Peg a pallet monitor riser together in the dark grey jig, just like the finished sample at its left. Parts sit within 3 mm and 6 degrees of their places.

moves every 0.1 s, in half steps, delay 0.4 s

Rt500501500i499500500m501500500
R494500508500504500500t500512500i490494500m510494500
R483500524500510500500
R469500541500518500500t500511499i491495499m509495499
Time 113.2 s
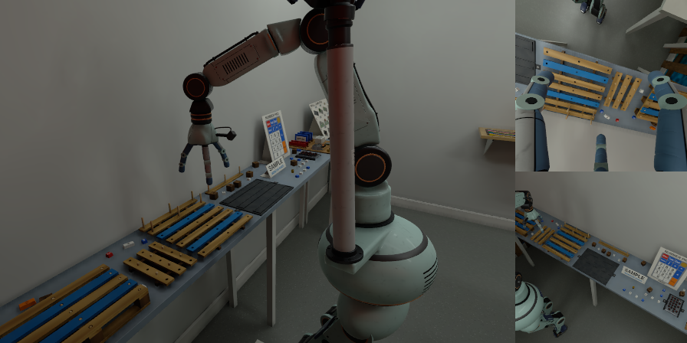C521 R461582463501600500431501428142t500418647i571541647m429541647e541486461

R459500553500524500500t500507499i491495499m509495499
R451500563500530500500t500506500i490495500m510495500
R446500569500532500500t500505500i490494500m510494500
R444502573502534502500t500506500i489494500m511494500
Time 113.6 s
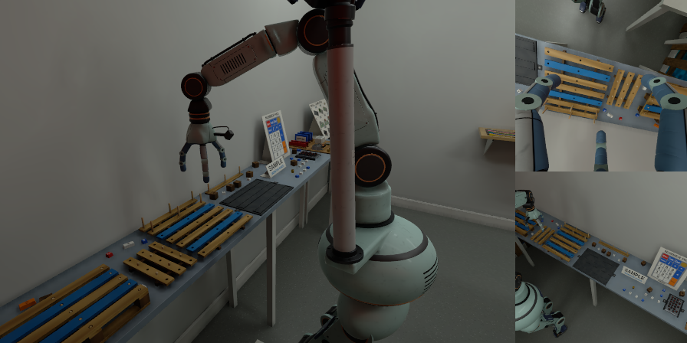C521 R458582467501600500427501432126t500429647i561535647m439535647e540487462

R444502573502534502500t500507500i490494500m510494500
R448504569500532502500t500508500i490494500m510494500
R448510567500534502500t500508500i490494500m510494500
R453522561502534500500t500508500i490494500m510494500
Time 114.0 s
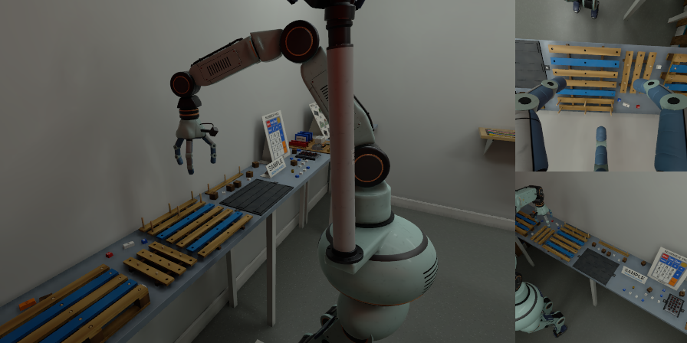C521 R447582481501600500413501451104t500437647i551529647m449529647e530493466

R461536553502532500500t500509500i490494500m510494500
R467550545502532502500t500510500i490494500m510494500
R471560537502532502500t500512500i490494500m510494500
R473568533500534502500t500512500i489494500m511494500
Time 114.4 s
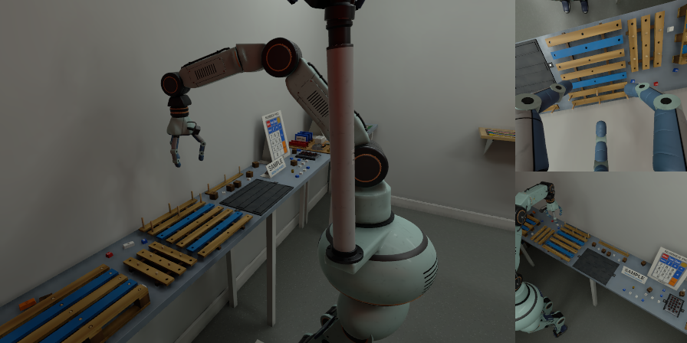C521 R436584496501600499403501475080t500446646i539522647m461522647e519502473

R475578531500534502500t500512500i489494500m511494500
R477582527500534502500t500512500i489494500m511494500
R479584528500532502500t500512500i495497500m505497500
R479582528502532502500t500512500i496497500m504497500
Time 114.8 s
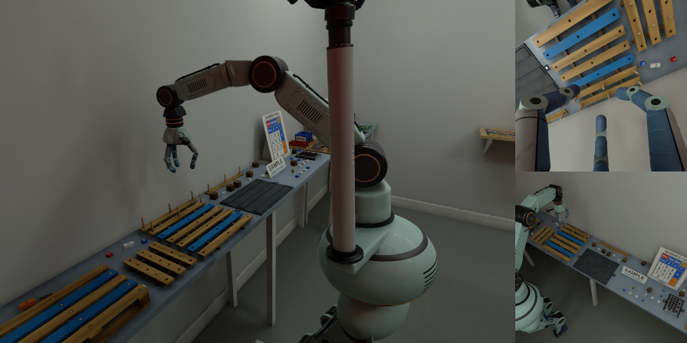C521 R428595506501600500400501499053t500459647i527516647m473516647e510513479

R479584528502534500500t500504500i498499499m502498499
R479580524500532500500t500505497i489494495m511494495
R484570522500528502500t500505500i499499500m501500500
R488556518500522502500t500507498i494496497m507497497
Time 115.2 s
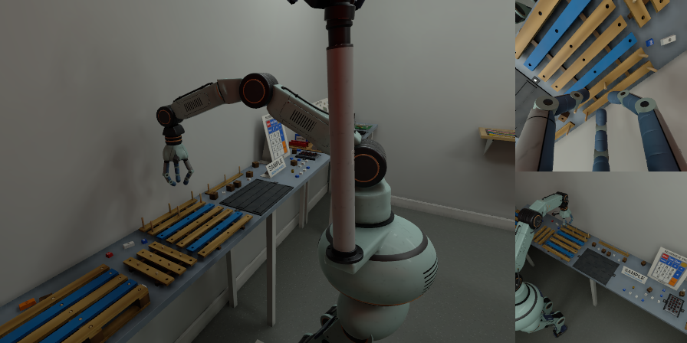C521 R424614512500600500403501525028t500474647i517510647m483510647e503524483

R490538514500514502500t500511496i489493493m511493493
R494522508502508502500t500499501i502502501m497501501
Rt500497503i507504504m493504504
R500500500500500500500
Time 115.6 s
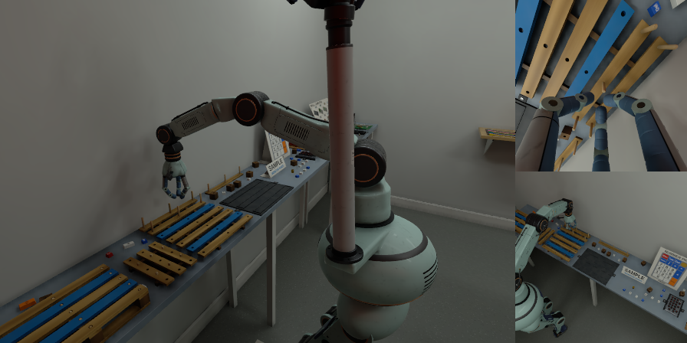C521 R420630517501600500412501547015t500481646i512507645m488507645e497538487

Rt500499501m496503502
R500500500
hold
R498508498
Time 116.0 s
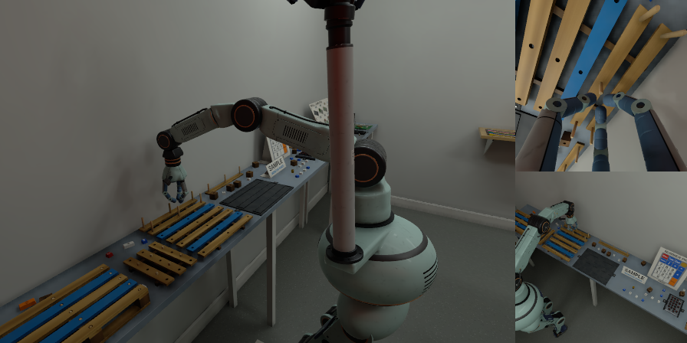C521 R419634519500600500414500551015t500483646i512507646m487507646e495543488

R496522498
R496532498
R498536498
R500532498
R500528498
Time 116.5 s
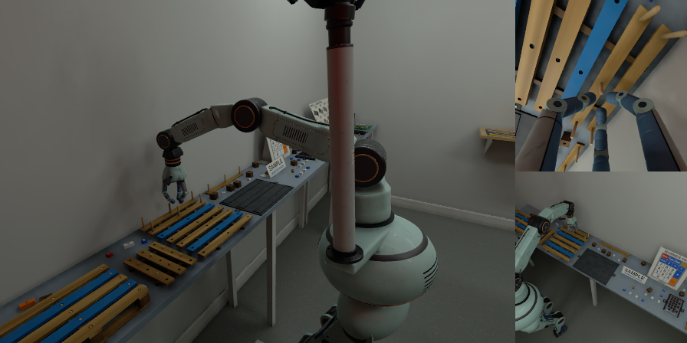C521 R419634519500600500414500551019t500483647i515509647m485509647e495544488

R500518500
hold
hold
Rt500505500i495497500m504497500
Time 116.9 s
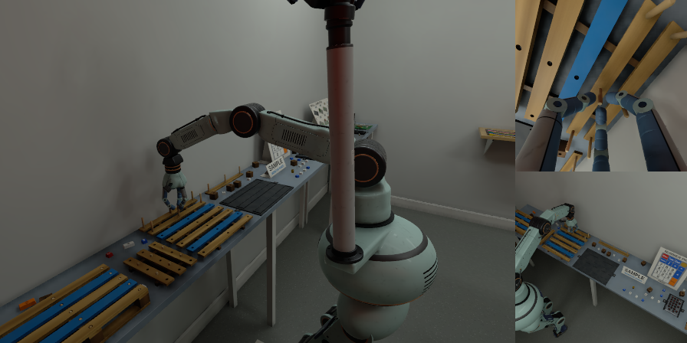C521 R418642518500600500414500551019t500483647i515509647m485509647e494548488

hold
Rt500505500i495497500m504497500
Rt500505500i494497500m505497500
Rt500505500i495497500m505498500
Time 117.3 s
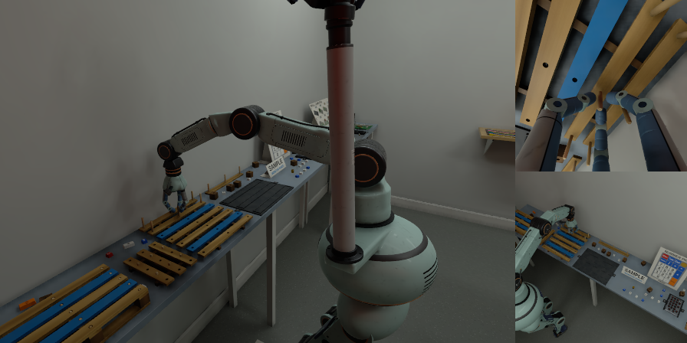C521 R418644518500600500414500551019t500483647i515509647m485509647e493550488

Rt500505500i494497499m505498500
Rt500503498i495497497m503498498
Rt500507496i490494494m508495495
Rt500510494i486491490m513492491
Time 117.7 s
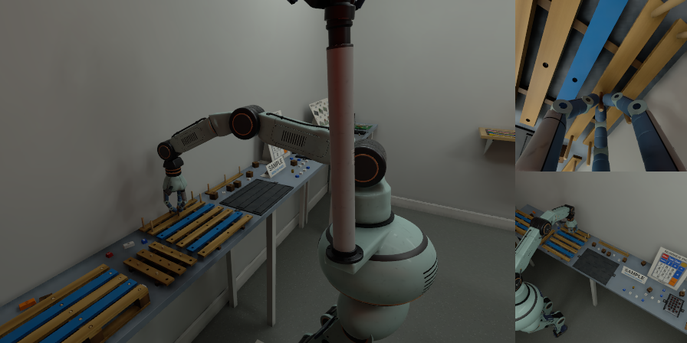C521 R418644518500600500414500551006t500489647i509505648m490505647e494549488

Rt500511494i485491490m515492491
hold
Ri486492491m514493491
Rt500509495i488493492m512494492
Rt500507496i490494494m510495494
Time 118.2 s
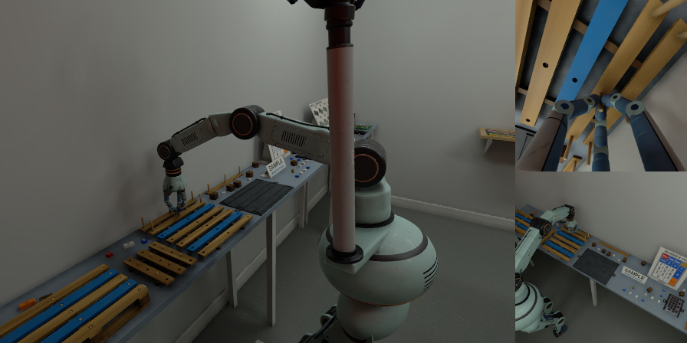C521 R418644518500600500414500551003t500490647i508505647m491504647e494550488

hold
R502496500
R512484504t500508496m509495495
R526470513
R551464523
R575466532
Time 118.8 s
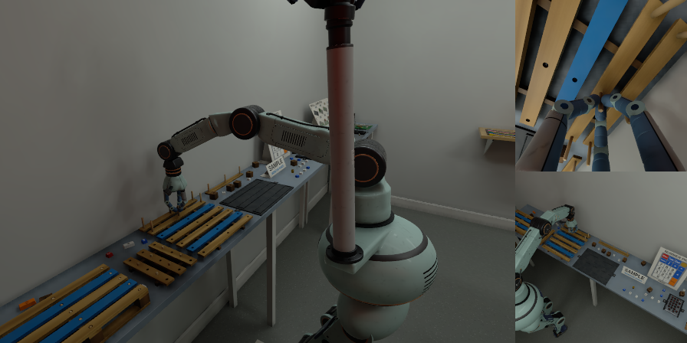C521 R418644518500600500414500551003t500490646i508505647m492504646e494550488

R589472540m510494494
R595480542500500500500t500509495i488493492m512493493
R597490542t500511495i487492492m513493492
R599494542t500511494i486491491
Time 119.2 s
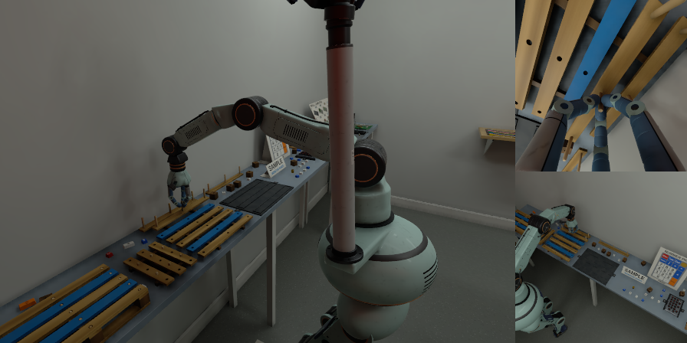C521 R422640520500600500414500551003t500490646i508505647m491504646e497540490

R597498542t500509496i489493493m512494493
R599498544500500500500t500508496i490493494m510494494
R599500544i489493493m511494493
R597500544t500510495i488492492m512493492
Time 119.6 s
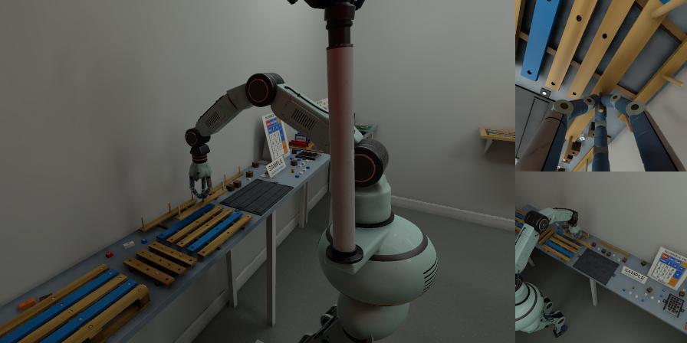C521 R445635530499600500414499551003t500490646i508504647m491504646e509523494

R597500544i487492492m513493492
R599502544t500511494i486492491m513492492
R597506542t500510495i488492492m512493493
R597508542t500509495i489493493m510494494
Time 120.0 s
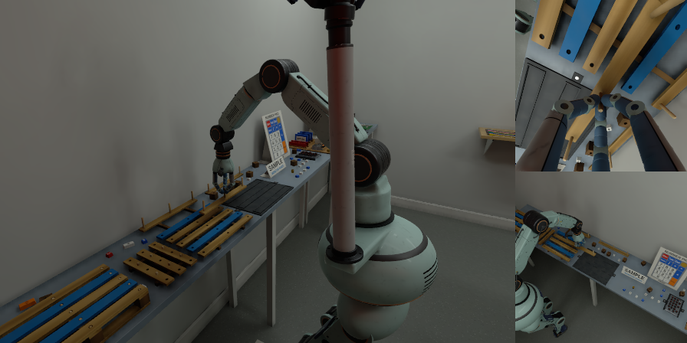C521 R464634538498600500414498551003t500490647i508504647m491504646e520514499

R597510542t500510495i488492492m512493493
R593514542t500509495i489493493m511494493
R585516538t500510495i488492492m512493493
R577516534t500509495i489493493m511494493
